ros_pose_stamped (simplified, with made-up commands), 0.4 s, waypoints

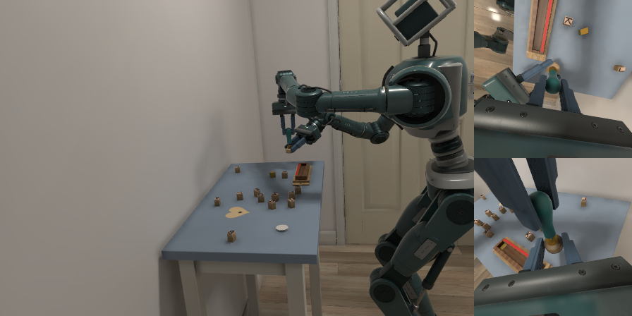R 509 0 88, 57 69 -45, 77 -64 0, 32. L 512 4 156, 0 1 -100, 98 19 0, 25. Base. Camera 51 1494 503, 41 -87 -27, -91 -40 -10
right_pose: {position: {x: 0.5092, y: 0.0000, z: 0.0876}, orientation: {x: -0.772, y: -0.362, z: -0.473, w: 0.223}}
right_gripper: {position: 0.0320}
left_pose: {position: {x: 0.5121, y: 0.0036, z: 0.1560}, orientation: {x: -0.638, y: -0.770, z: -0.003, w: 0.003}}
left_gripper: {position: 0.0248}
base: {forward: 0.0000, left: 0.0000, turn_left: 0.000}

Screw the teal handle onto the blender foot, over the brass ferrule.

right_pose: {position: {x: 0.5093, y: 0.0003, z: 0.0874}, orientation: {x: -0.772, y: -0.362, z: -0.473, w: 0.223}}
right_gripper: {position: 0.0001}
left_pose: {position: {x: 0.5121, y: 0.0037, z: 0.1501}, orientation: {x: -0.638, y: -0.770, z: -0.003, w: 0.003}}
left_gripper: {position: 0.0003}
base: {forward: 0.0000, left: -0.0001, turn_left: 0.000}
